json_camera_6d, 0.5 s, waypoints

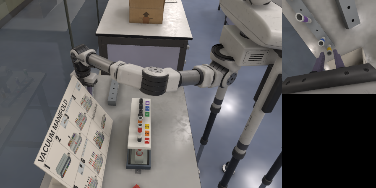R -263 2 1134, -3 77 64, 96 21 -20, 28. Base. Camera 827, 3 -77 -64
{"arm": {"position": [-0.263, 0.002, 1.134], "rotation": [0.284, -0.603, 0.745, 0.958, 0.206, -0.199], "gripper": 0.028}, "base": [0.000, 0.000, 0.000]}

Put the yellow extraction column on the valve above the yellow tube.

{"arm": {"position": [-0.263, 0.018, 1.147], "rotation": [0.284, -0.603, 0.745, 0.958, 0.206, -0.198], "gripper": 0.028}, "base": [0.000, 0.000, 0.000]}
